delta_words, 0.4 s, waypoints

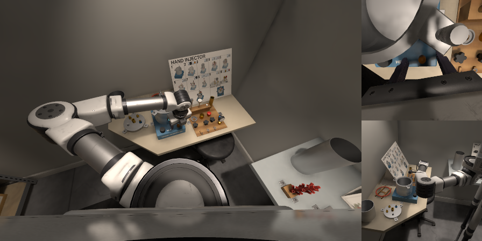R -15 559 366, -8 99 15, 87 0 49, 66. Base. Head -1 55. Camera 623, 0 82 57, 100 0 0

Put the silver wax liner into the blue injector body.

R up 36 near 1 cw 1 open 1 B500500500 E500500
